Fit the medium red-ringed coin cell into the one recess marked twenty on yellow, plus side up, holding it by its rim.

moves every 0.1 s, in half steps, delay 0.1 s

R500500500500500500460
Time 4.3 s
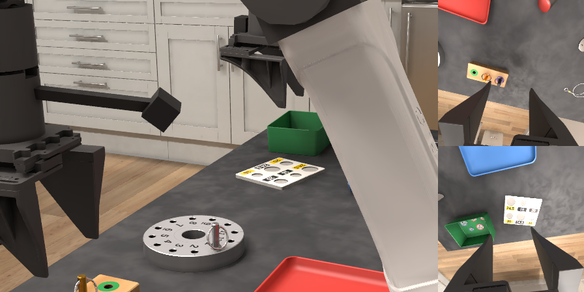C516 R527562523503600498460499408075 L468562388501600501461501408075

R501508518498500502460
R499520549498498502465
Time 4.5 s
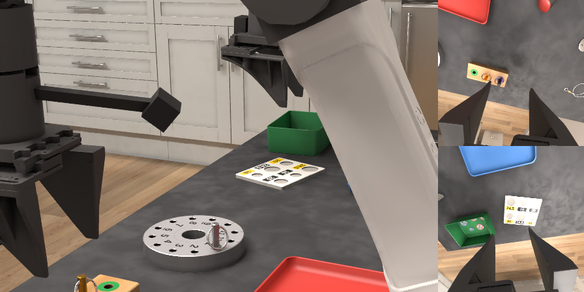C516 R527562524503600497460499408044 L468562388501600501461501408075

R501532575495498503500
R503540594495498503500
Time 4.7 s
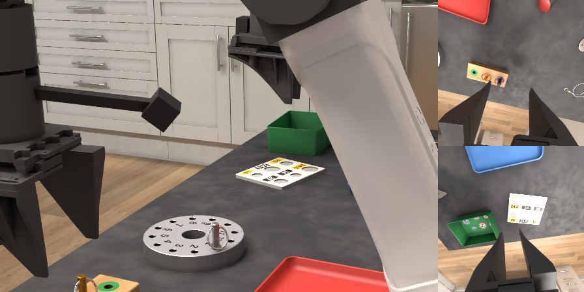C516 R528564530503600496461498408031 L468562388501600501461501408075

R508542599493498503500
R511540597494496501500
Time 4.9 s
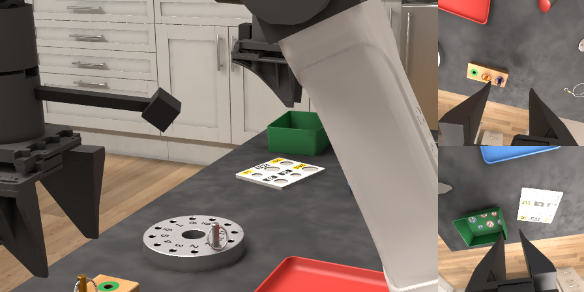C516 R529568539503600494461496408031 L468562388501600501461501408075

R511536585494496501500
R507530570496496501500
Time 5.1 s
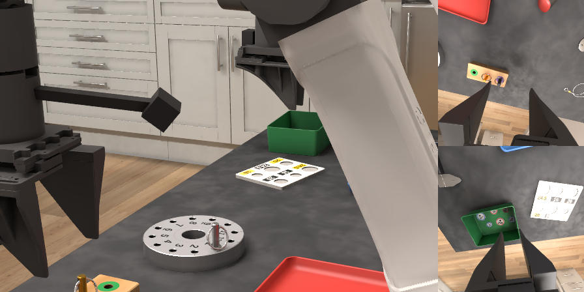C516 R531571548503600493462494408031 L468562388501600501461501408075

R504522547
R500514524
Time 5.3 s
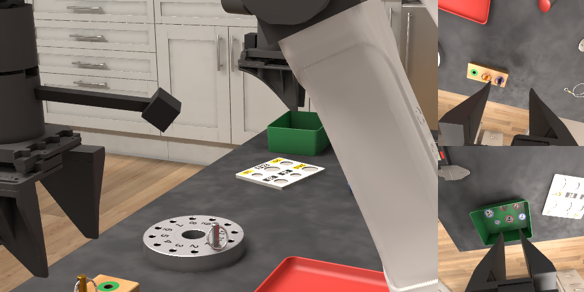C516 R531573553503600492463494407031 L468562388501600501461501408075

hold
hold
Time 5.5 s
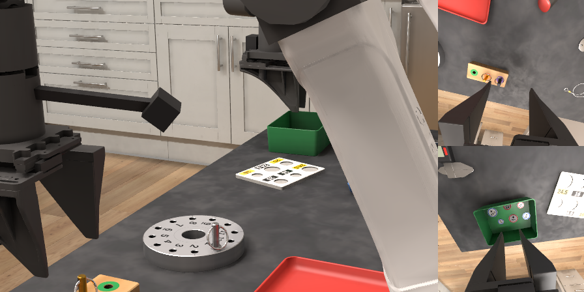C516 R532573554503600492463494407031 L468562388501600501461501408075

R496506501498498502500
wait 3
R506512499499498504500
R515520495501498506500
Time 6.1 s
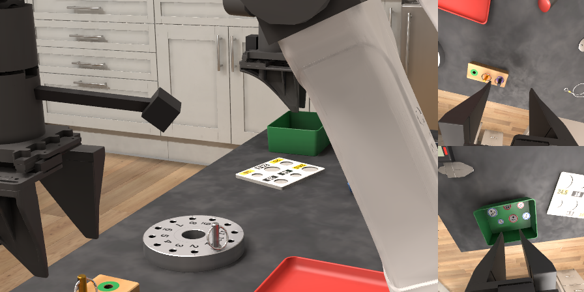C516 R532573554503600492463494407031 L468562388501600501461501408075

R525530488
R525530488
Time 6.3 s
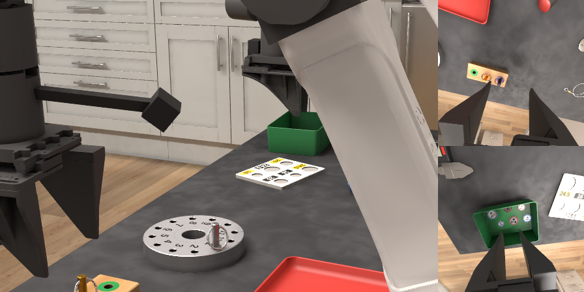C516 R534577553502600492463493407031 L468562388501600501461501408075

R522528492503498507500
R520524493
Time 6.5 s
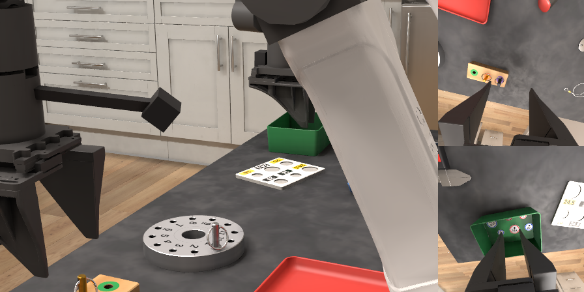C516 R536580552503600492463493407031 L468562388501600501461501408075

R515518495
R511514496
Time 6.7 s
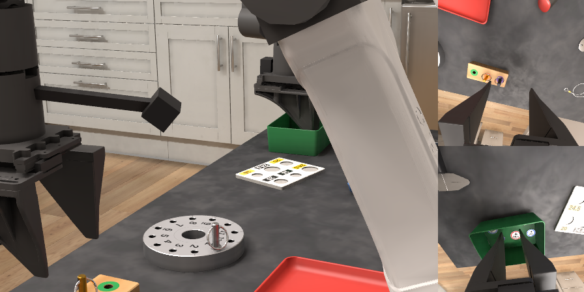C516 R538584551501600493464494407031 L468562388501600501461501408075

R506506499
hold
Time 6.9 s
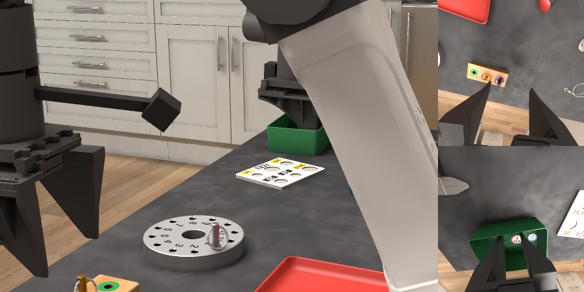C516 R540586550501600493464494407031 L468562388501600501461501408075

hold
hold
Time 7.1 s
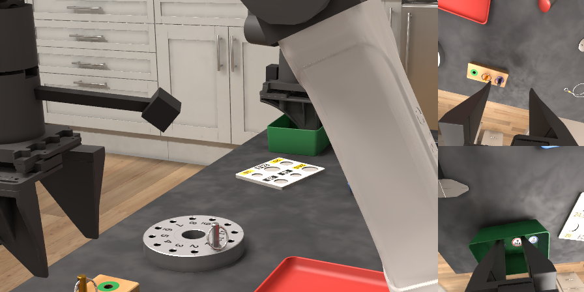C516 R540586550502600493464494407031 L468562388501600501461501408075

R498494502
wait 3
R500502502
R500508500
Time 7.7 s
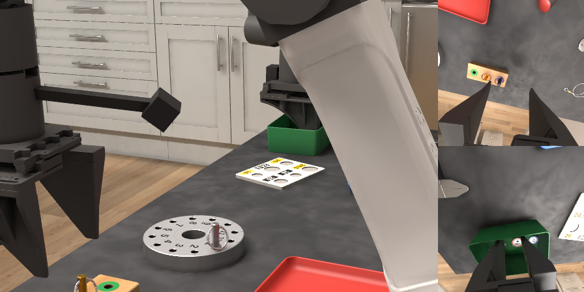C516 R540587550502600493464494407031 L468562388501600501461501408075

R500510500501498504500
R498506502
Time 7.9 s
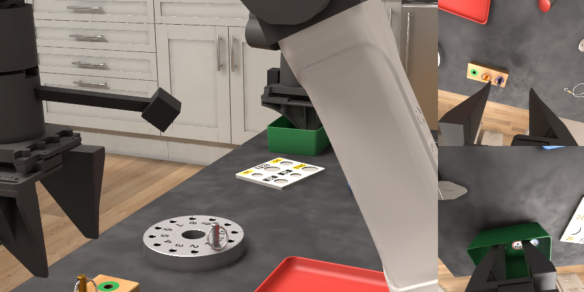C516 R541588550502600492464494407031 L468562388501600501461501408075

hold
hold
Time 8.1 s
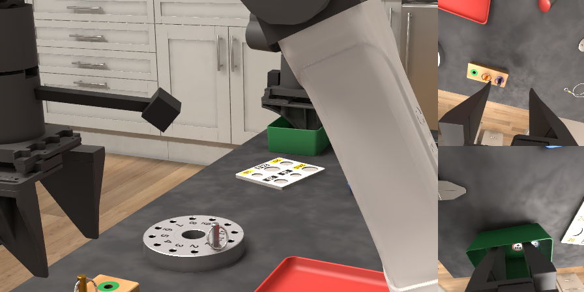C516 R540588550502600493464494407031 L468562388501600501461501408075

R498498502501498504483
hold
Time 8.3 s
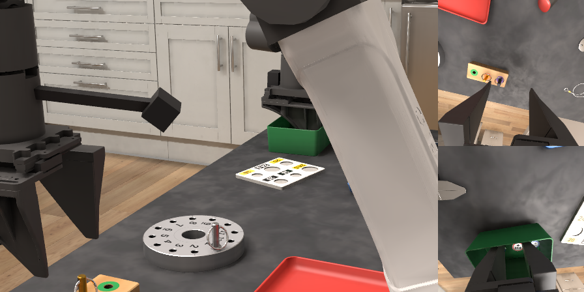C516 R540588550502600493465494407019 L468562388501600501461501408075

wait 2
R498498500501500504494
hold
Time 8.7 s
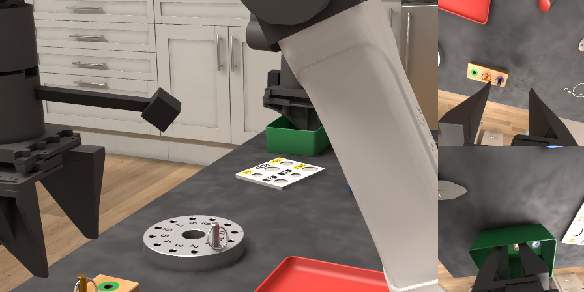C516 R541588550502600493465494407019 L468562388501600501461501408075

hold
R495466503
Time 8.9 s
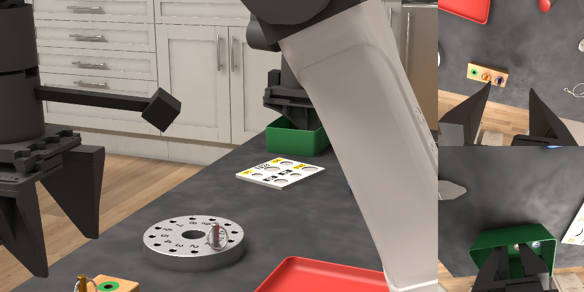C516 R541588550501600493465494407018 L468562388501600501461501408075

R489432502501500504500
R477404490
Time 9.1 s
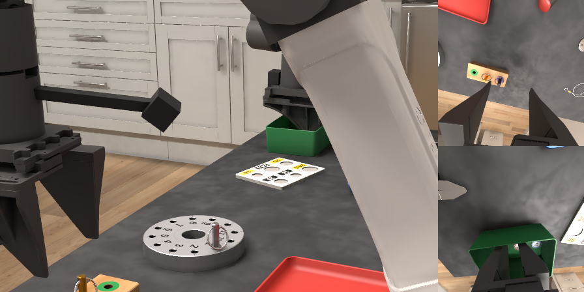C516 R541586550502600493465494407018 L468562388501600501461501408075

R469398472
R458430440506500503500
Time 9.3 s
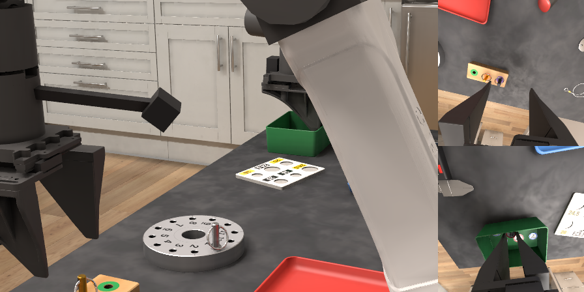C516 R539578549501600493465494407018 L468562388501600501461501408075

R454472416504500499500
R453506402503500492500
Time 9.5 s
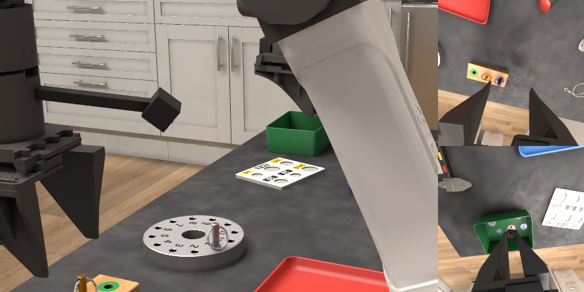C516 R534573543501600495465495406018 L468562388501600501461501408075

R461526403500502490500
R471548426
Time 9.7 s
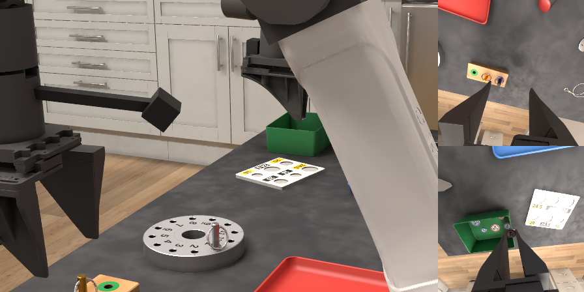C516 R529574533503600495465496406018 L468562388501600501461501408075

R482570454
R494574477501502494500
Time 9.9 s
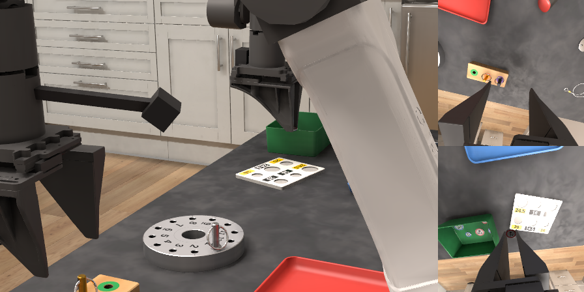C516 R527576528503600495465496406018 L468562388501600501461501408075

R500562490
R501538496
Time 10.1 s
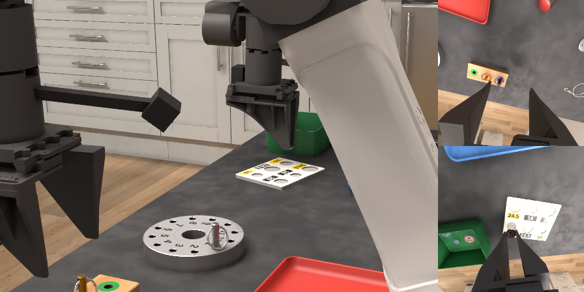C516 R526584525505600495465497407018 L468562388501600501461501408075

hold
hold
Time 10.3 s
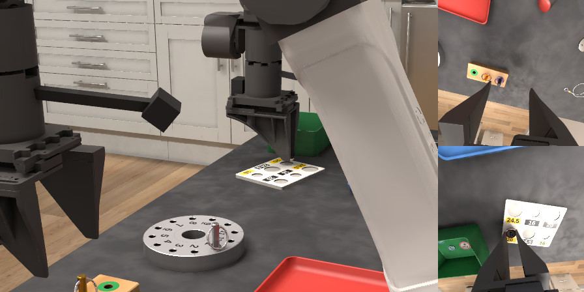C516 R526586525505600495465497407018 L468562388501600501461501408075

R502512500
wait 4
R500516500
R498520502500502498500
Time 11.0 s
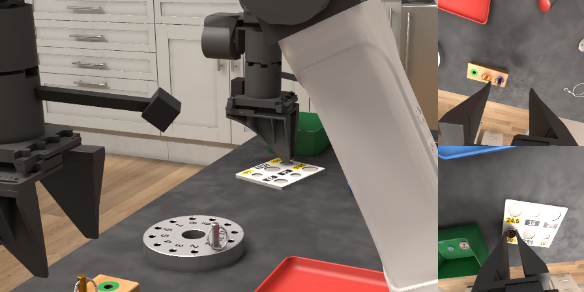C516 R526586525505600495465497407018 L468562388501600501461501408075

R498520502
R500518500
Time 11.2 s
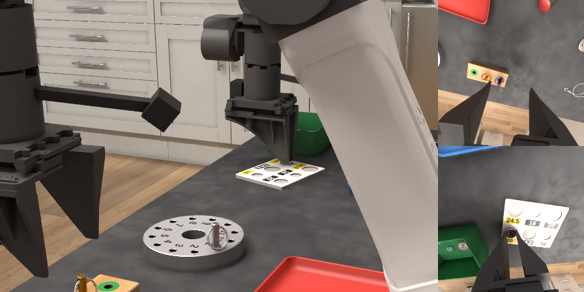C516 R525587525505600495464497407018 L468562388501600501461501408075

hold
hold
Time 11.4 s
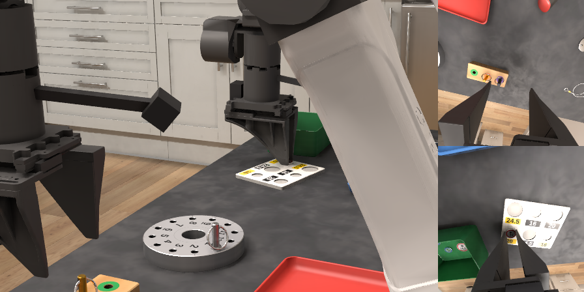C516 R525587525505600495464497407018 L468562388501600501461501408075

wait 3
R500512500500502498510
R500512500500502498507
hold
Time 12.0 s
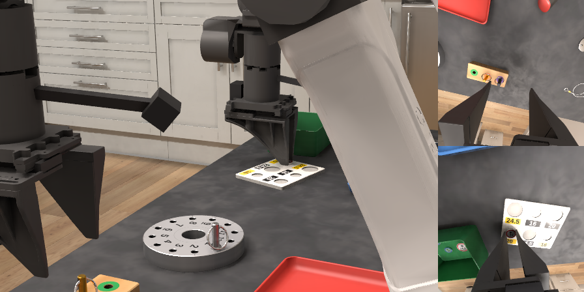C516 R525587525505600495464497407028 L468562388501600501461501408075

hold
hold
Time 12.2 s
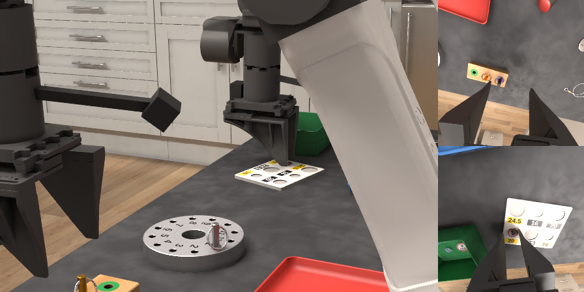C516 R525587525505600495464497407028 L468562388501600501461501408075

hold
hold
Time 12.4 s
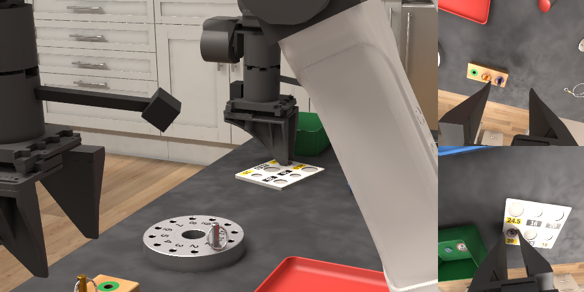C516 R525587525505600495464497407025 L468562388501600501461501408075

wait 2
R498472502502502500500
R493432505503502505500
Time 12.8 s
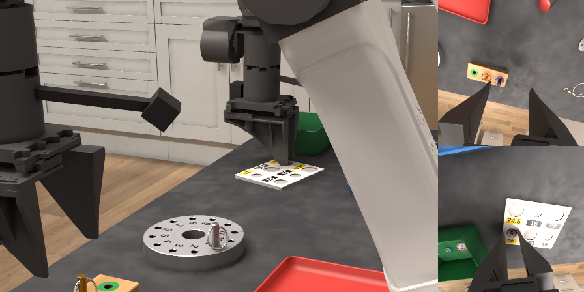C516 R525586525505600495464497407025 L468562388501600501461501408075

R491398504
R491384503
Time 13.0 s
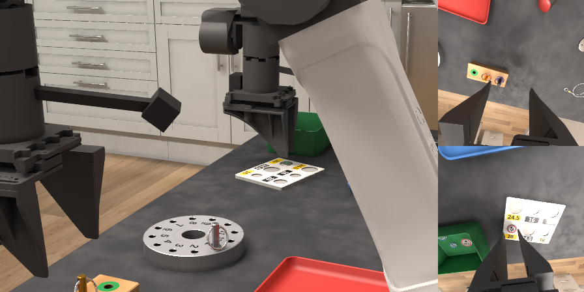C516 R525579525505600495464497407025 L468562388501600501461501408075

R497412504
hold
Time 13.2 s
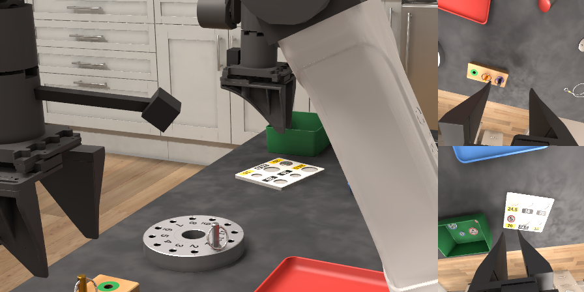C516 R524570526503600495464497407025 L468562388501600501461501408075

R502480498
hold
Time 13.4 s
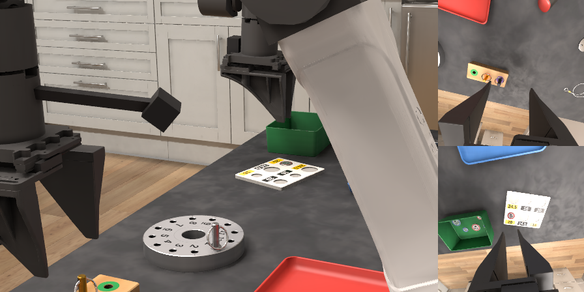C516 R524570526504600495464497407025 L468562388501600501461501408075

hold
hold
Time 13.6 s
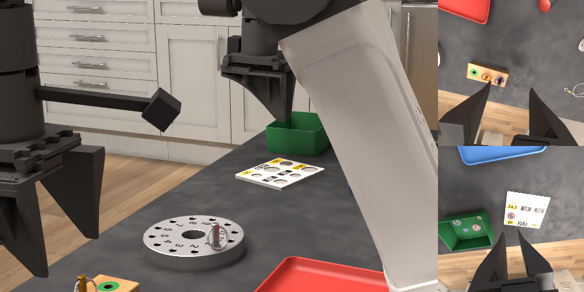C516 R524570526504600495464497407025 L468562388501600501461501408075

hold
hold
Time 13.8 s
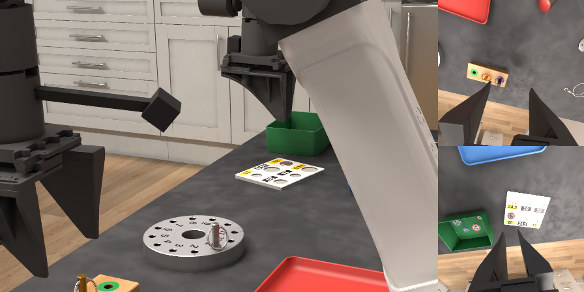C516 R524570526504600495464497407025 L468562388501600501461501408075

hold
hold
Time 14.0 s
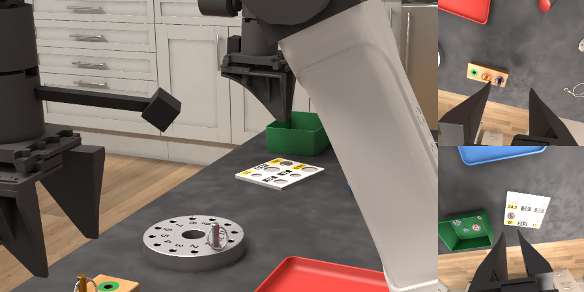C516 R524570526504600495464497407025 L468562388501600501461501408075

hold
hold
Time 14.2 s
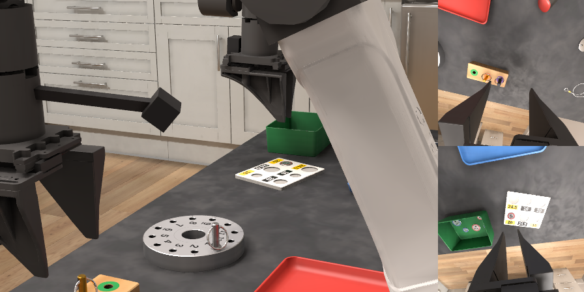C516 R524570526504600495464497407025 L468562388501600501461501408075

done
